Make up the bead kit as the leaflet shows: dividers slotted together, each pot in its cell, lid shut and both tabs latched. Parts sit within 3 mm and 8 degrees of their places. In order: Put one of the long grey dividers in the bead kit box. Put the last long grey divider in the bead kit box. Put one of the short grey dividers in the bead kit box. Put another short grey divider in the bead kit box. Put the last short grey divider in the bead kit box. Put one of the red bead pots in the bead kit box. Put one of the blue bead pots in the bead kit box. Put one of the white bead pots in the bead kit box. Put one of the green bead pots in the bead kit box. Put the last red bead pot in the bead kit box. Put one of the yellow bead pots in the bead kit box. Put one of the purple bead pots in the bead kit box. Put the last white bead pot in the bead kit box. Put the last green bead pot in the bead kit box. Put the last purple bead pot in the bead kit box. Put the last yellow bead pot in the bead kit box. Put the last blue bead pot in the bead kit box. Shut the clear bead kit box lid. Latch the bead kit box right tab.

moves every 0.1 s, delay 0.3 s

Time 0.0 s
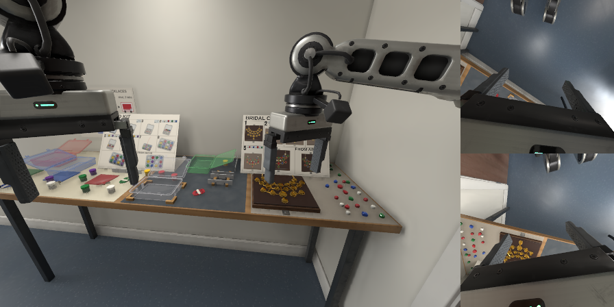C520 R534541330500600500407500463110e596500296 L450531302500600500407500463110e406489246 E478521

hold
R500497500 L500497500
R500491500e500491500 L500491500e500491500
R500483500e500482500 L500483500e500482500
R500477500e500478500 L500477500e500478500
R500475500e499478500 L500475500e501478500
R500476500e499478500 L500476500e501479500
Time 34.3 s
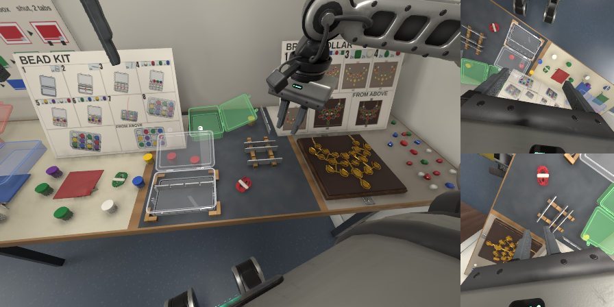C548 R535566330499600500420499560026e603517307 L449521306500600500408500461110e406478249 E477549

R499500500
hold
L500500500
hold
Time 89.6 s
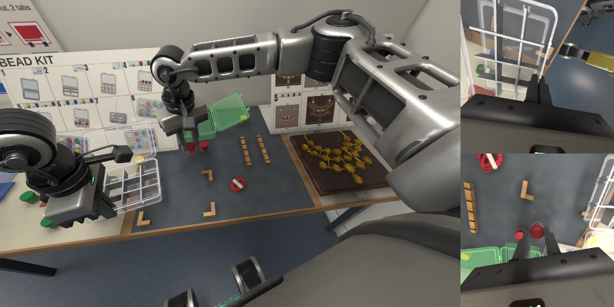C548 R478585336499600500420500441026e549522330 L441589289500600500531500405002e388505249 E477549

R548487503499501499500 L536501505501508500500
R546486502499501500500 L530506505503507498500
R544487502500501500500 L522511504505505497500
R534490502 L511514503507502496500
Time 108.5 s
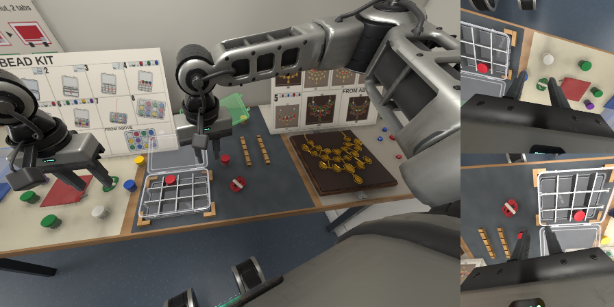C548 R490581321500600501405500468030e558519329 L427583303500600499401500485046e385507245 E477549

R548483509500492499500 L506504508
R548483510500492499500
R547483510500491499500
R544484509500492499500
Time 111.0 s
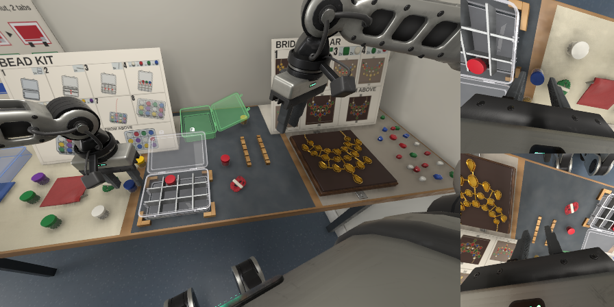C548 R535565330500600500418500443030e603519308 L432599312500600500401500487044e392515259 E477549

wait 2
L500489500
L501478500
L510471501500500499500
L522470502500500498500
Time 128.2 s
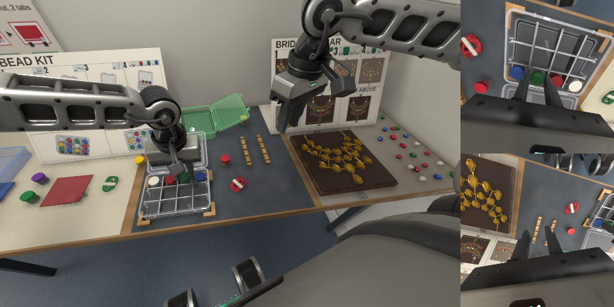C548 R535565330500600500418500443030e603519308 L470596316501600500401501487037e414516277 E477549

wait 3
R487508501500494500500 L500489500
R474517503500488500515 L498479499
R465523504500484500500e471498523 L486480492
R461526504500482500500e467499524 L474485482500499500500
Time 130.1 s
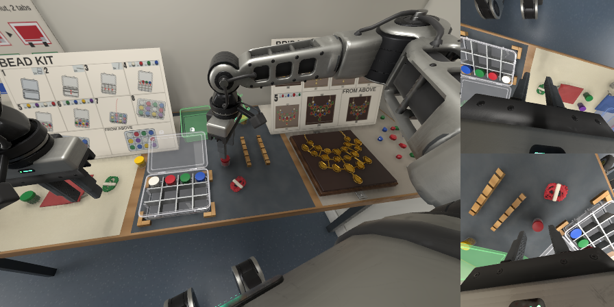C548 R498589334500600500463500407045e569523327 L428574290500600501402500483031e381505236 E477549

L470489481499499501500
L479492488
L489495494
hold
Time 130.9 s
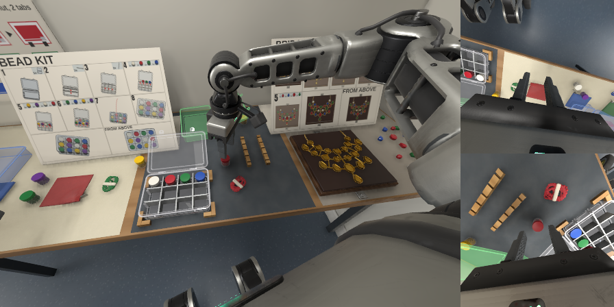C548 R499589334500600500463500407045e570522327 L405565275500600500402500481031e376511209 E477549

R497503501
R496506502
R497509501
R499512500
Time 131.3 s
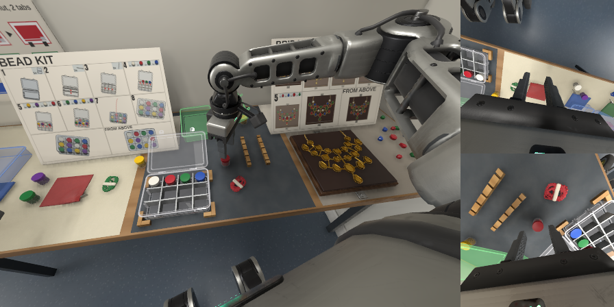C548 R498589334500600500463500407045e569523327 L405565275500600500402500480031e376511209 E477549

R500516500
R500519500
R500514500
R500507500
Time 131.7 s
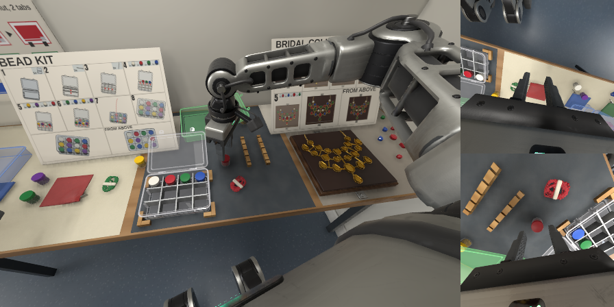C548 R497593334500600500463500407045e568524328 L405565275500600500402500480031e376511209 E477549

hold
R500501500
R500500500500500500476
hold
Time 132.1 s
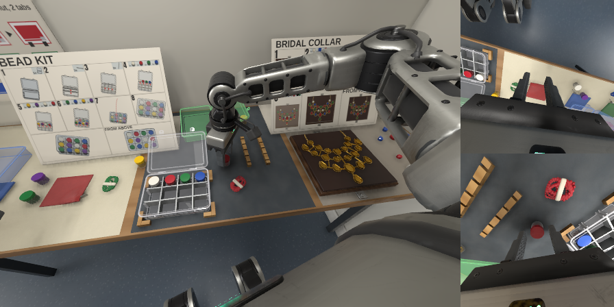C548 R497599334500600500463500407045e567527328 L405565275500600500402500480031e376511209 E477549

hold
hold
hold
hold
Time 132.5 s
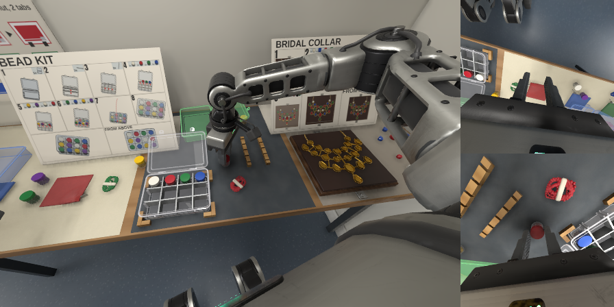C548 R497599334500600500463500407027e567527328 L405565275500600500402500480031e376511209 E477549

R500489500
R500479499
R498474497502495500500
R495476493503490499500
R489480483504486499500
R484487473505483499500
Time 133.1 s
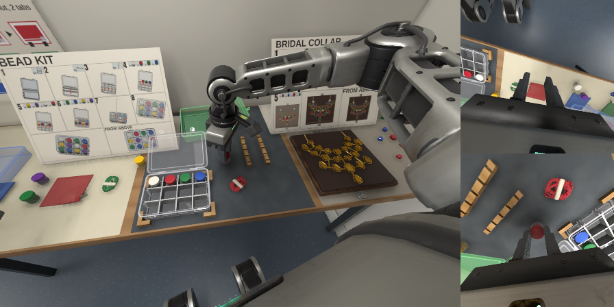C548 R497594334500600500463500407026e568525328 L405565275500600500402500480031e376511209 E477549

R480493466505482499500
R478498462505483500500
R478501462505484500500
R480503466504485500500
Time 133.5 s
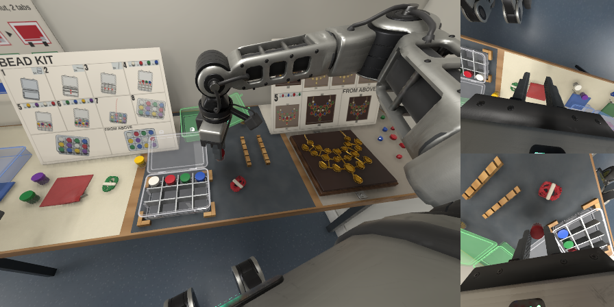C548 R493585327500600507482507402026e564521328 L405565275500600500402500480031e376511209 E477549

R485506475503489500500
R491509484502493500500
R496506493
R499502498500499500500
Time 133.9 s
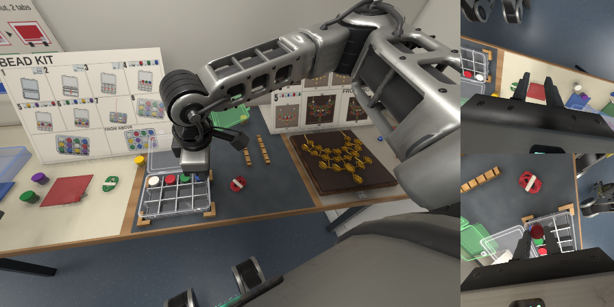C548 R483585311498599514507514401026e551519329 L405565275500600500402500480031e376511209 E477549

hold
hold
hold
hold
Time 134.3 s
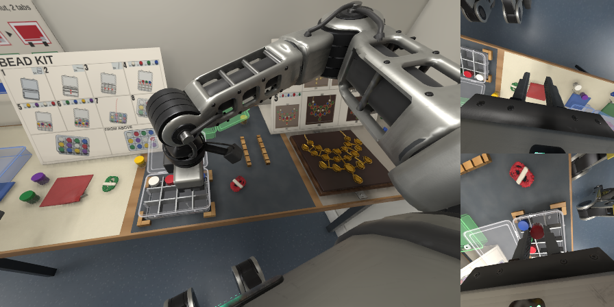C548 R481588307498599516513516402026e546520329 L405565275500600500402500480031e376511209 E477549

hold
R501501501
R502503502
R502508501
R501513500
R500516500
R500516500
R500513500
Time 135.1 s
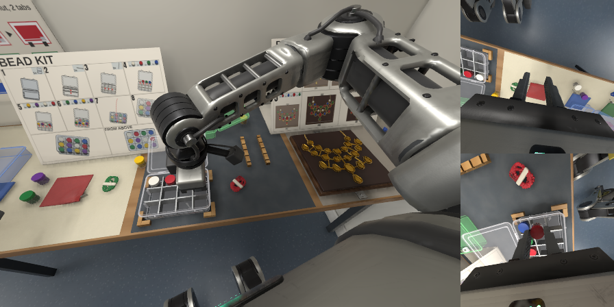C548 R482590307498599516513516402026e547521330 L405565275500600500402500480031e376511209 E477549

R500508500
hold
R500501500500500499512
hold
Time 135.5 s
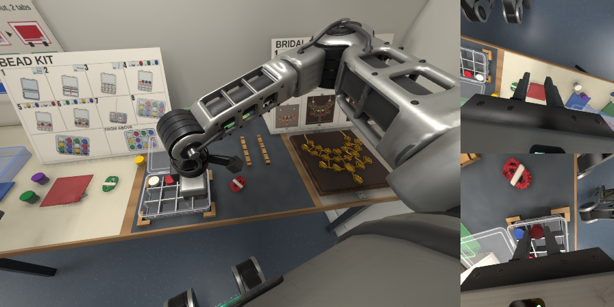C548 R482596307498599516513516402026e546525330 L405565275500600500402500480031e376511209 E477549

hold
hold
hold
hold
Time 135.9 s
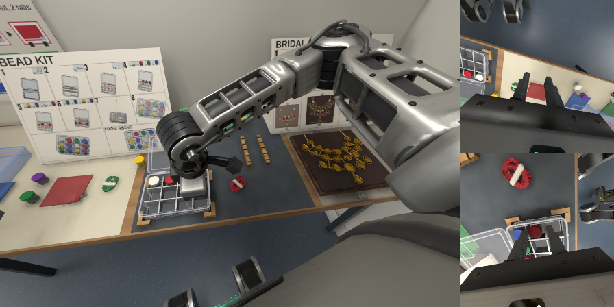C548 R482597307498599516513516402038e545526330 L405565275500600500402500480031e376511209 E477549

R500490500e501491500
R500478500
R500467502500502501500 L500501500
R500463504499506501500
R501472507498512500500
R501486510498517501480
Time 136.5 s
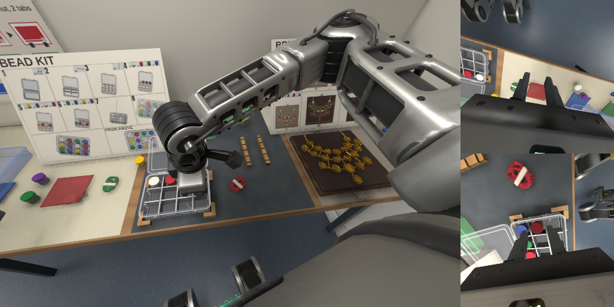C548 R482591308498599516513516402038e546523330 L405565275500600500402500480031e376512209 E477549

R501495512498518501500
R501499511498518501500
R501501511498519501500
R501501511498519501500
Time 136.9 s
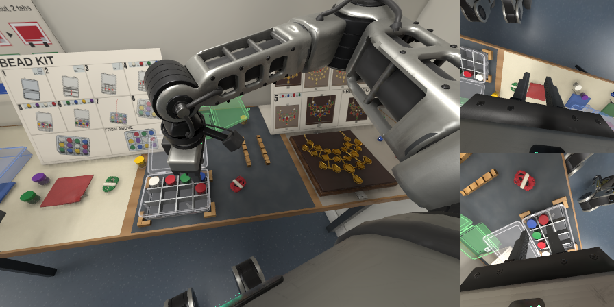C548 R482581311500599514493514401021e549517329 L405565275500600500402500480031e376512209 E477549

R501500511498518501500
R501500512498518501500
R501500511498519501500
R500500511498518501500
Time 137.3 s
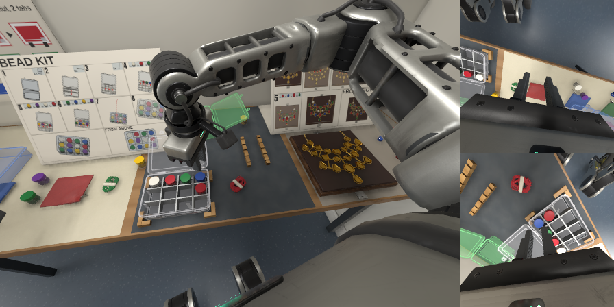C548 R482581316502599510465510407018e550518329 L405565275500600500402500480031e376512209 E477549

R500500511498518501500
R501500511498518501500e505499500
R501500511498519501500e505499500
R501500512498519501500e504501500
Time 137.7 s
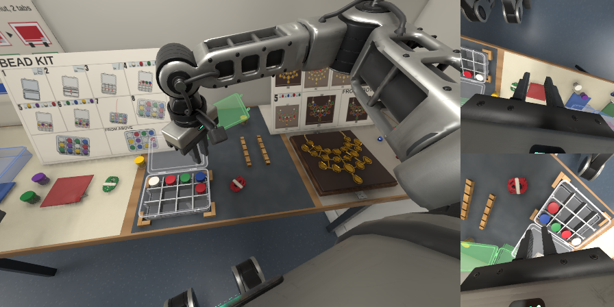C548 R483581321502600507441507420018e552519329 L405565275500600500402500480031e376512209 E477549

R500500511498518501500e503501500
R500500511498518501500e503500500
R500500511498518501500
R500501511498518501500 L500500500
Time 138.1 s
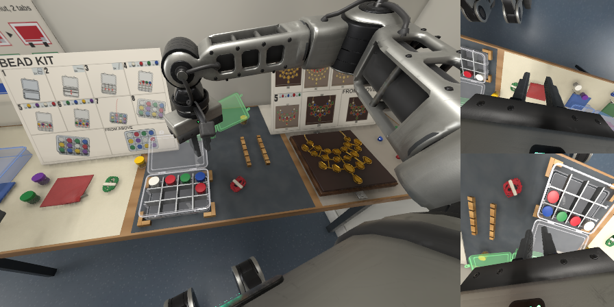C548 R483581326502600503420503440018e553519329 L405565275500600500402500480031e376512209 E477549

R500500512498518502500
R501500512498519502500
R501500511498519501500
R500500511498518501500
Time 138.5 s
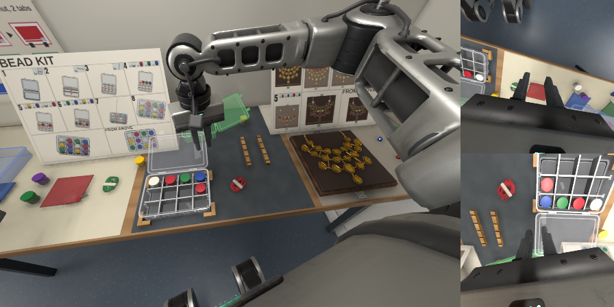C548 R483581331501600499407500464018e554520329 L405565275500600500402500480031e376512209 E477549

R500500511498518501500
R500500511498518501500
R500500512498518501500
R500500512498519501500
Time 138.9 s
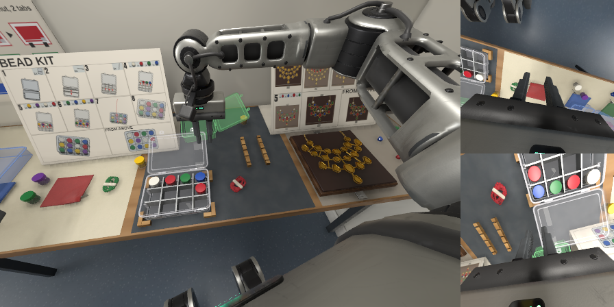C548 R483581336498600496400498492018e556521329 L405565275500600500402500480031e376512209 E477549

R500500511498519501500
R500500511498518501500
R500500512498518501500
R500499512498518501500
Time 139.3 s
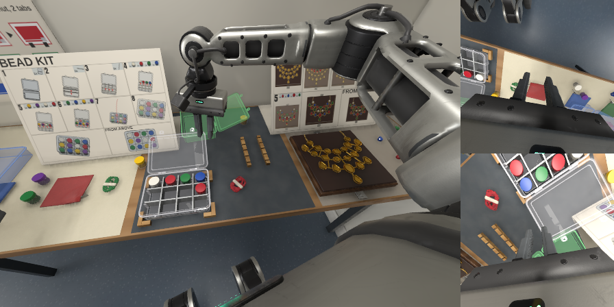C548 R483581341495600494402496521018e556521329 L405565275500600500402500480031e376512209 E477549

R500499512499518502500
R500500512499519502500
R500500512498519501500e499497500
R500500512498518501500
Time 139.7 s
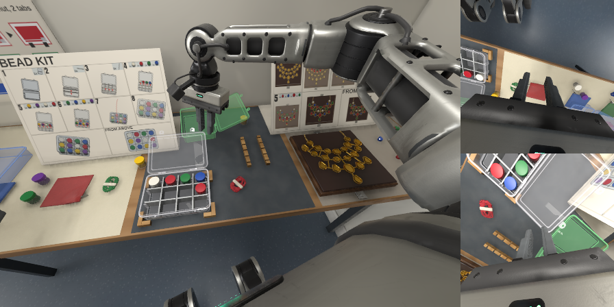C548 R483581346491599492412496547018e557522329 L405565275500600500402500480031e376512209 E477549

R500500512498518501500
R500500512498518501500
R499500512498518501500
R500500512498519501500
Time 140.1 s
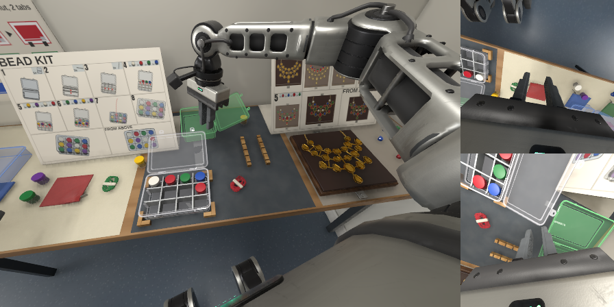C548 R483580352487599493429496571018e557521329 L405565275500600500402500480031e376512209 E477549

R500500511498519501500
R500501512498518501500
R500509511498517501500
R500517510499515501500
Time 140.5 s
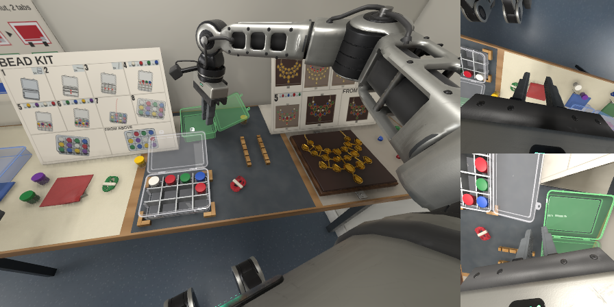C548 R483580357484598494452498588018e557522329 L405565275500600500402500480031e376511209 E477549

R500520507499510501500
R500519503
R500512501
R500504500
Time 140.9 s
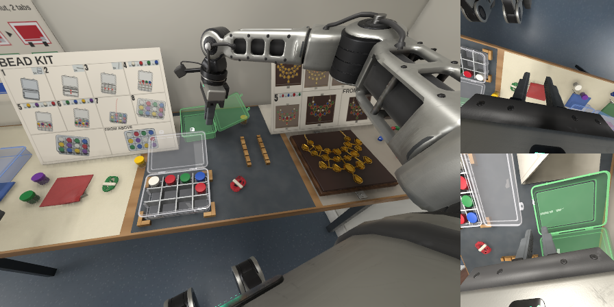C548 R483585361481598495475500597018e557524330 L405565275500600500402500480031e376511209 E477549

hold
hold
hold
hold
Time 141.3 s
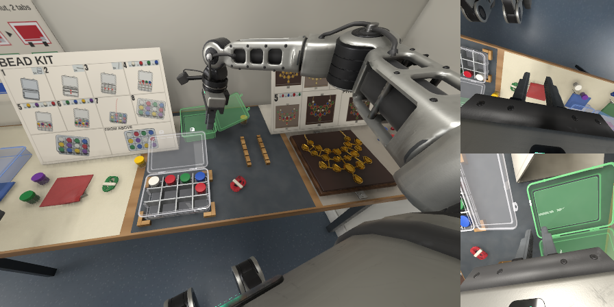C548 R483589362481598495476500597018e556527330 L405565275500600500402500480031e376511209 E477549

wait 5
R500509499500501500500
R501518499500502500500
R501524499
R500523500
R500516500
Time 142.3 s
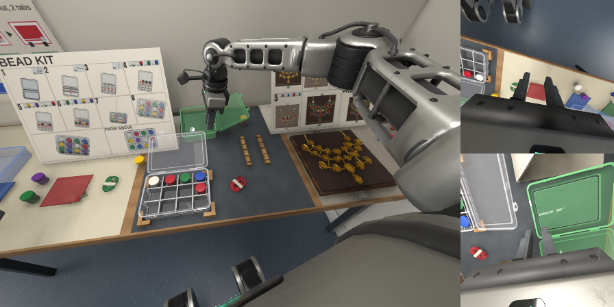C548 R483591362480598495477500597018e557527330 L405565275500600500402500480031e376511209 E477549

R500508500
hold
hold
R500500500501500500482
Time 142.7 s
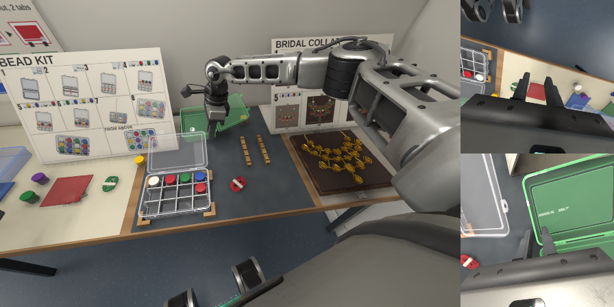C548 R484600362480598495478500598018e556532329 L405565275500600500402500480031e376511209 E477549

hold
R500500500
hold
hold
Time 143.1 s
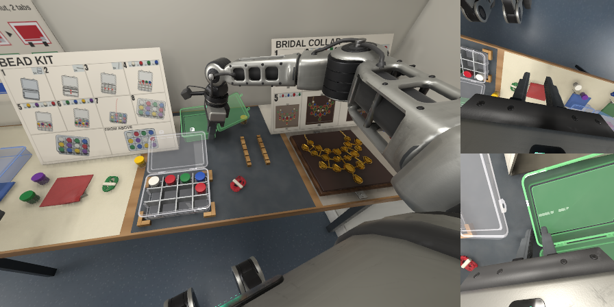C548 R483600362480598496478500598004e556532329 L405565275500600500402500480031e376511209 E477549

R500498500
R501497499
R511497495500503500500
R521498490500506500500
R522499483500507500500
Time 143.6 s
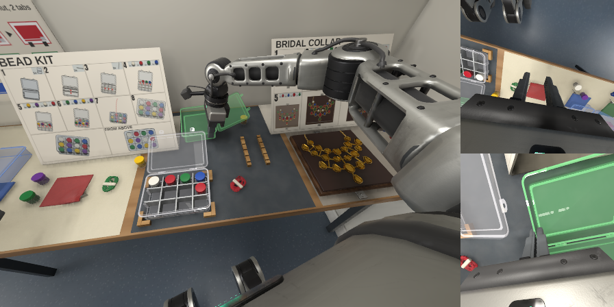C548 R484600361480598496478500598002e556531329 L405565275500600500402500480031e376511209 E477549

R518500476500508500500e527491495
R512500471499508500500e522493495
R508500468499507500500e516496496
R505500467500506500500
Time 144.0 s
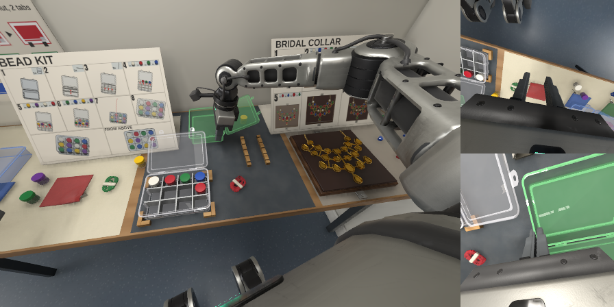C548 R491599356480598498487499599002e565530328 L405565275500600500402500480031e375512209 E477549

R505499468500506500500
R504500473500505499500
R503501481500504499500
R502501491
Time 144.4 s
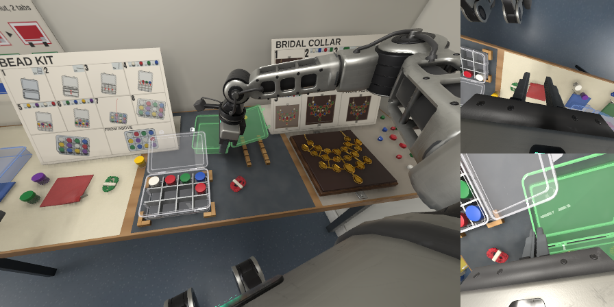C548 R495600340480598500499499600002e575528326 L405565275500600500402500480031e376512209 E477549

R501502498
R500504500
R499504500
R500503500
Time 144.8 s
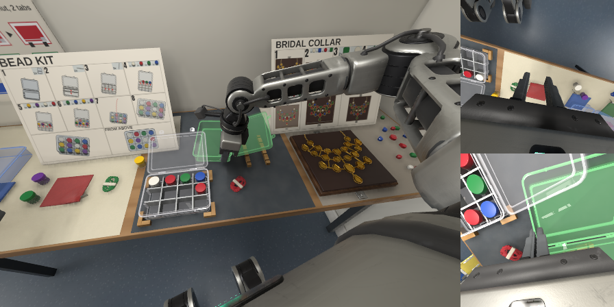C548 R496600335481598501503500600002e576528326 L405565275500600500402500480031e376512209 E477549

hold
hold
R500500500500500500500
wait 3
R500500500500500500516
hold
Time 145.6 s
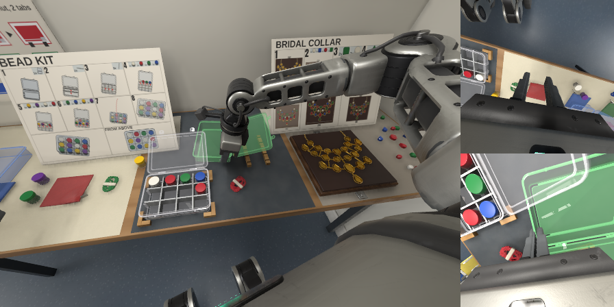C548 R496601335480598501502499600002e576528325 L405565275500600500402500480031e376512209 E477549

hold
hold
R500495500
R500481500
R501470502500498499500
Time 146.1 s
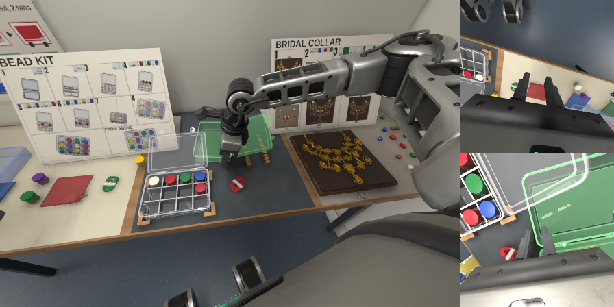C548 R496601335480598501502500600018e576528325 L405565275500600500402500480031e376512209 E477549

R503468508500495499500
R505473517500491498500
R509485526501487497500
R511495532502483497528
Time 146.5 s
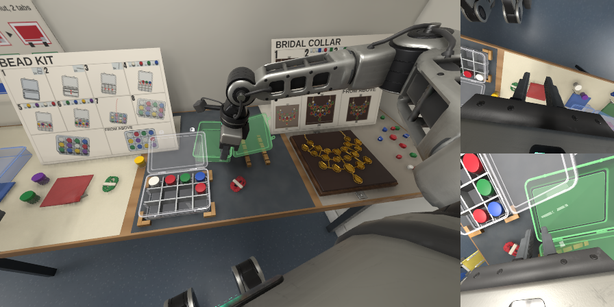C548 R496593335481598501501499600018e577525325 L405565275500600500402500480031e376512209 E477549

R512500534502482497500
R512501534502482496500
R512500534502482496500
R512500534502482496500
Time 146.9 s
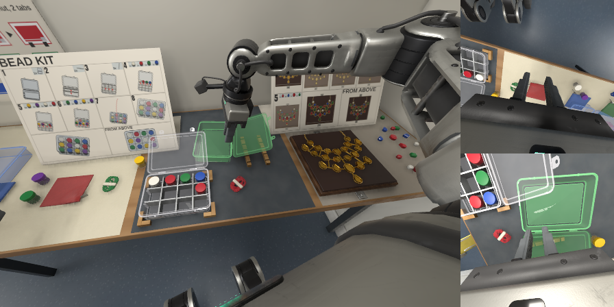C548 R500586346484599499482498598035e577523325 L405565275500600500402500480031e376512209 E477549

R512500534502481496500
R512500534502481496500
R512500534503482497500
R512501534503482497500
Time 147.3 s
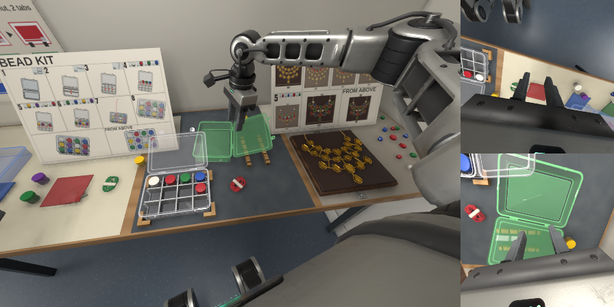C548 R505586361490599498456498590046e573523326 L405565275500600500402500480031e376512209 E477549

R512502533502482496500
R510504529502484496500
R507507521502489498500
R504508512501494499500
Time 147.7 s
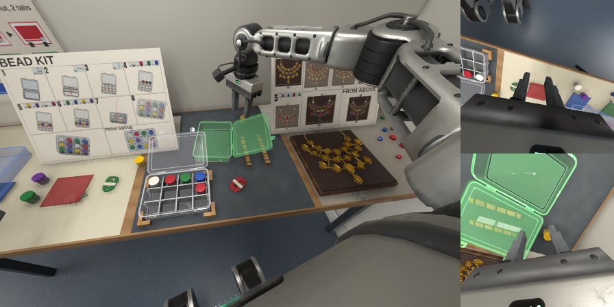C548 R510586376496600499433498574046e566524328 L405565275500600500402500480031e375512209 E477549

R501505505
hold
hold
hold
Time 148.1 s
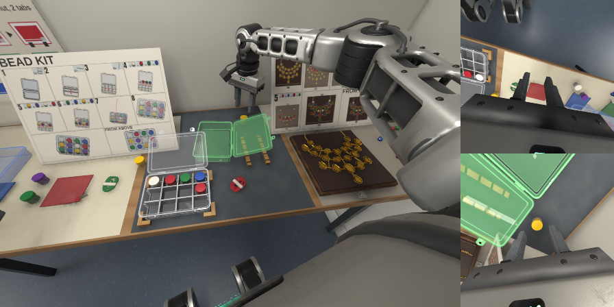C548 R514588385499600500421500561046e559526329 L405565275500600500402500480031e376512209 E477549

hold
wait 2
R502508500500499500492
R503517499500499499500
R502521499
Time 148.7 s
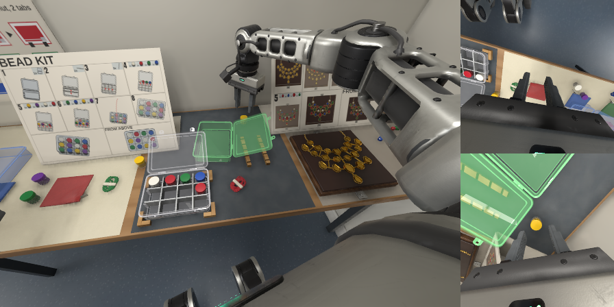C548 R514589385500600500421500561046e559526329 L405565275500600500402500480031e376512209 E477549

R500520499
R500514500
R500508500
hold
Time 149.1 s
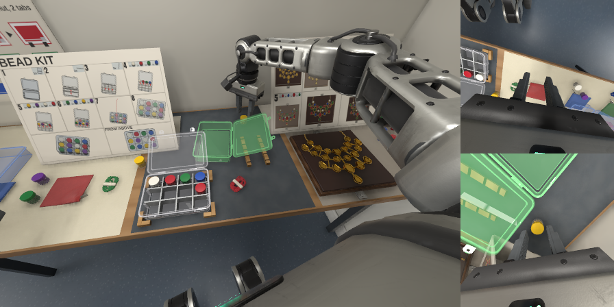C548 R515596385501600500420500560038e559529329 L405565275500600500402500480031e376512209 E477549

hold
R499500500500500500484
hold
R500500500
